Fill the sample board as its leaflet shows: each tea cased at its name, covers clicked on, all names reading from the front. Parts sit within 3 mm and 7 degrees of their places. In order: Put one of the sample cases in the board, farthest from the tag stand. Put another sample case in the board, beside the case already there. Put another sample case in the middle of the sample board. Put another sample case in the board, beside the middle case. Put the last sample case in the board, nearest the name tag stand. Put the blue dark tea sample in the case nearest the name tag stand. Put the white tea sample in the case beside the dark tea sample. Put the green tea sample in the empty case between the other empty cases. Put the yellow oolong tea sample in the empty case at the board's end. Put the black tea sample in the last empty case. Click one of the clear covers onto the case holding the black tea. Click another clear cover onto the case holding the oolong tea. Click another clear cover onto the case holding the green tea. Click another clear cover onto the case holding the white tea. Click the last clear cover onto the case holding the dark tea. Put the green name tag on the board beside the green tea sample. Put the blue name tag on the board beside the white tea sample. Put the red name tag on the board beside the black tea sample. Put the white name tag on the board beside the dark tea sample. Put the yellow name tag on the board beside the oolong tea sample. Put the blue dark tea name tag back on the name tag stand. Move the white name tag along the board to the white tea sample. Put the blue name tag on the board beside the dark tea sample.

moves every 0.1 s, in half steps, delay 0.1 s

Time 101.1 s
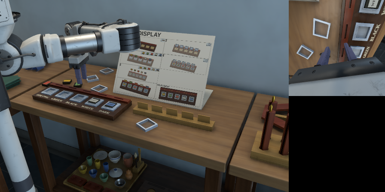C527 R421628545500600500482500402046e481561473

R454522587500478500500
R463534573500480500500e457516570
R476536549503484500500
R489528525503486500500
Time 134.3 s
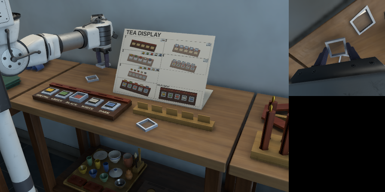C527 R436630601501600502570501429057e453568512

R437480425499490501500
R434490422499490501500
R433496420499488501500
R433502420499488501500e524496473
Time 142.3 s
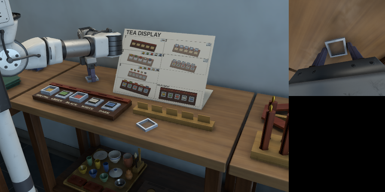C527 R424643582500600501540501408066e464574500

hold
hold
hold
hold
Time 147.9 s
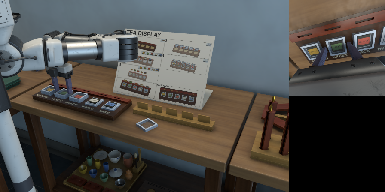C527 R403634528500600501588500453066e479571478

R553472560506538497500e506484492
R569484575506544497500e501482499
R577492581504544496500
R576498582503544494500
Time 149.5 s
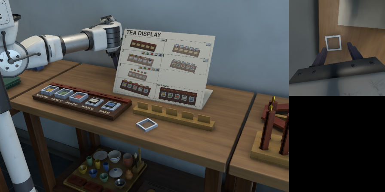C527 R462633593518598496481500402066e462567503

R506522506501514496500
hold
R500502500501502499500
R499500501
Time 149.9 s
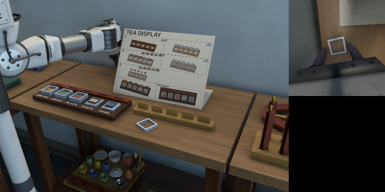C527 R463636594520598495473501404066e459570507

hold
R500508500
R499522499
R499530499
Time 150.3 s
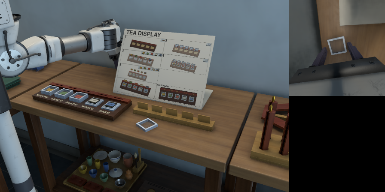C527 R463637594520598495472501404066e458570507

R500528500
R500518500
hold
hold
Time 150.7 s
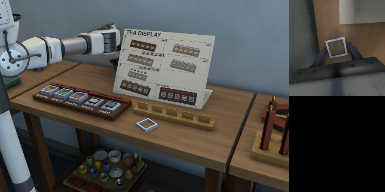C527 R463642594520598495472501404066e458573507

hold
R500500500500500500479
hold
hold
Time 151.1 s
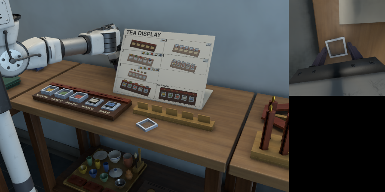C527 R463642594520598495472501404066e458573507

hold
hold
hold
R500494500
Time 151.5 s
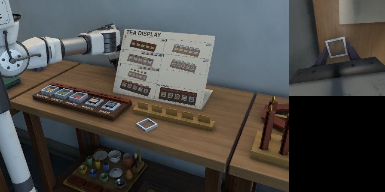C527 R463642594520598495472501404057e458573507

R501480501
R493464490e513476493
R480452469500502500500e531468472
R471446448500504500500
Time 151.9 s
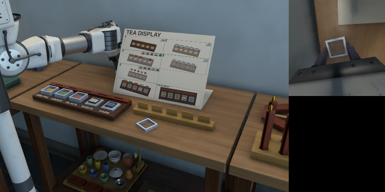C527 R462637593521598495472501404057e459571506

R465448431
R461454421499504501500e548478441
R459460414499506501500e544478442
R459468411499508501500e540484441
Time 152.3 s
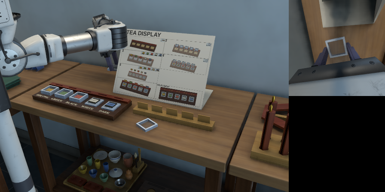C527 R454627577520598495469502405057e469565495

R458478406e534496444
R459484405499506501500e531494444
R465494402497506500500
R471500399497508500500
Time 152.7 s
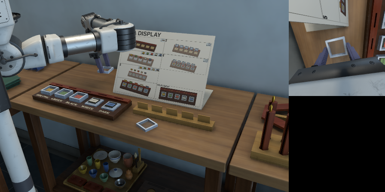C527 R446622557520598495465502406057e477563482

R476500399499508501500
R484504398499508501500e526504427
R491506397499508501500e523502421
R492512395499508501500e519506419
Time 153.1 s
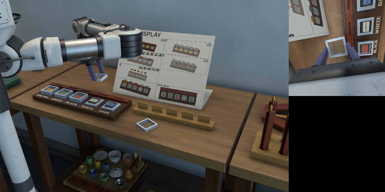C527 R442623536520598493460502408057e483564468

R491520397497508500500e515512424
R492526407497506500500e510514428
R495530424499506501500
R496528442499506501500
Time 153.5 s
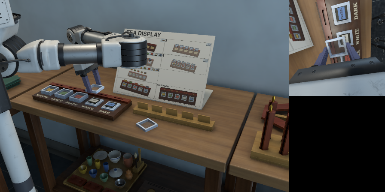C527 R441627515519598491456501410057e486566451

R497520463
R497512483500502500500
R500506494
hold
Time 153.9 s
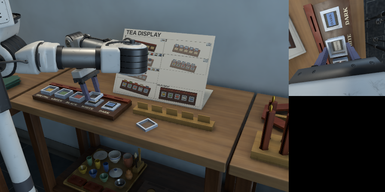C527 R440631508519598491453501412057e487569443

hold
hold
R500508500
R500516500
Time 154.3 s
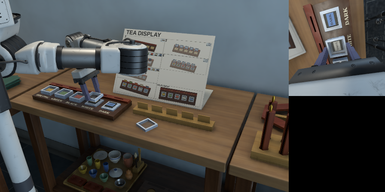C527 R440631508519598491453501412057e487569443

R500518500
R500514500
R500512500
R500512500
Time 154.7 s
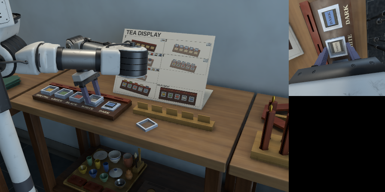C527 R440635508519598491453501412057e486571443

R500516500
R500522500
R500522500
R500518500
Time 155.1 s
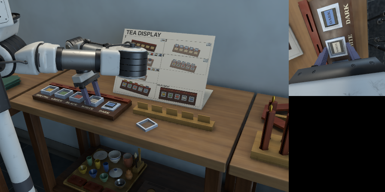C527 R440636508519598491453501412057e486571443

R500510500
R500500500e500494500
R500496500
R500492500
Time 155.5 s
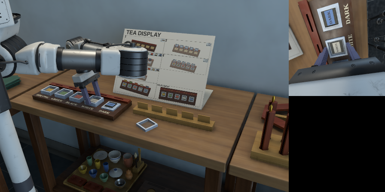C527 R440636508519598491453501412057e486571443

hold
hold
hold
R500504500
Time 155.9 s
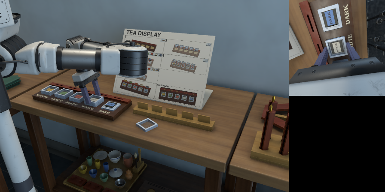C527 R440635508519598491453501412057e486570443

R500508500
hold
hold
hold
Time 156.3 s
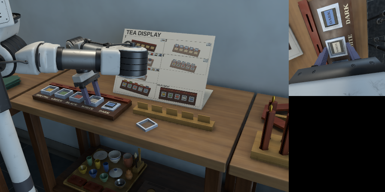C527 R440636508519598491453501412057e486571443

R500500500500500500510
R500500500500500500509
hold
hold
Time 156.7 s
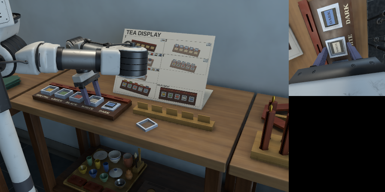C527 R440636508519598491453501412067e486571443

R500492500
R500478500
R510470493500494500500
R530468479501480504500
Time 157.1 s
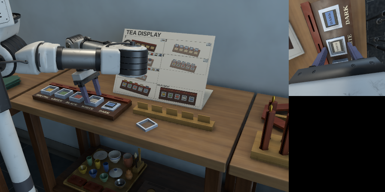C527 R440634508519598491453501412066e487570443

R550474465503468506500
R562482455501464507500e489474384
R568490449501462507500e478474378
R571496449501462507500e469478384
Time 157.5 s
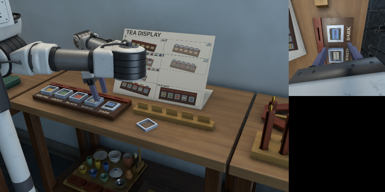C527 R451628500516599496475500403066e486565426

R571498449501462507500
R571500449500462506500
R571500449500462506500
R571500449499462507500
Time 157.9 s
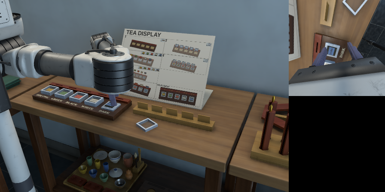C527 R467627489512599501503500400066e478562402

R571502449499462507500e462486439
R571504449499462507500
R570510448497460506500
R568516449497460506500
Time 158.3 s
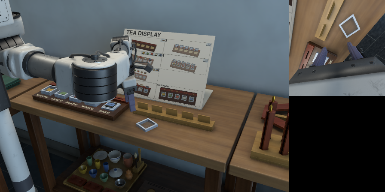C527 R482628479506600502531500405066e470560388

R561524456497464506500
R548534466497466506500
R531536478497472503500
R514528489499478501500
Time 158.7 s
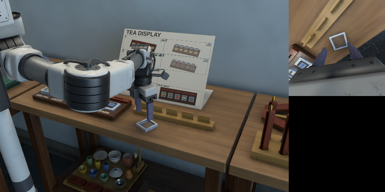C527 R494634470501600501555500416066e466562384

R503516497499486501500
hold
hold
R500500500
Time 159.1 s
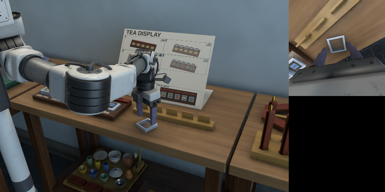C527 R495637469500600500562500421066e466564384

hold
R500508500
R501522501
R501530501
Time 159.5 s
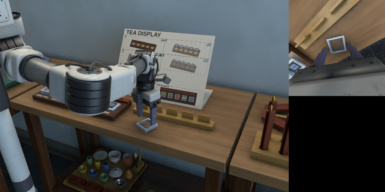C527 R495638469500600500561500421066e466564384

R500528500
R500518500
hold
hold
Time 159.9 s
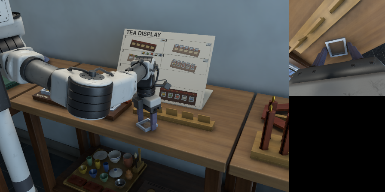C527 R495643469500600500561500421066e466567384

hold
R500500500500500500479
hold
hold
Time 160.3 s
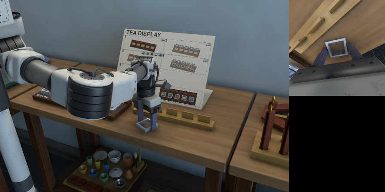C527 R495643469500600500561500421065e466568385

hold
hold
hold
R500492500
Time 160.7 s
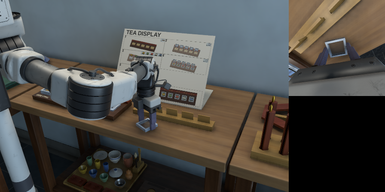C527 R495643469500600500561500421057e466568385

R500480500
R494460503500496500500
R483440511500488500500
R466436528500482500500
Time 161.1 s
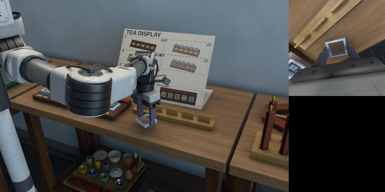C527 R494637470501600501563500422057e466566384

R443448548500478500500e521472524
R428468560500478500500
R420484565499478501500
R418494567499478501500e539496560
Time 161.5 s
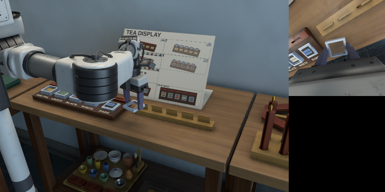C527 R481627480501600500574500433057e470560389

R418502567500478500500e541502567
R423508562501478501500e536506568
R433514555501480501500
R450518541500484500500
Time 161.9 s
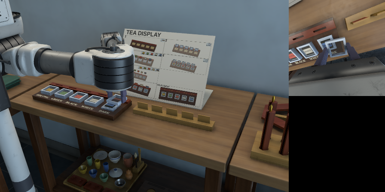C527 R464628494500600500584500446057e478560403

R472518522500488500500
R489514508501492501500
R497506503
hold
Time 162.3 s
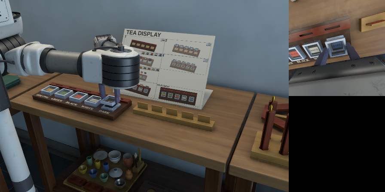C527 R459631498500600500588500453057e481563411

hold
R500508500
R499516501
R499518501
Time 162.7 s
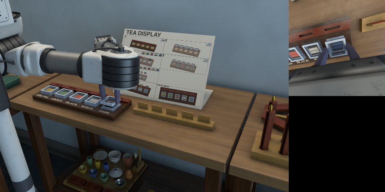C527 R459632498500600501588500453057e481563410

R500516500
R500512500
R500510500500498500500
R500516500
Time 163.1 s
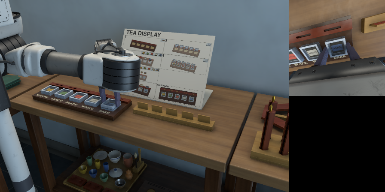C527 R459635498500600500588500453057e481565411

R500522500
R500522500
hold
R500510500
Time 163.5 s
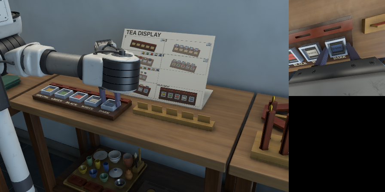C527 R459636498500600501589500454057e482566411

R500500500
R500496500
R500492500
hold
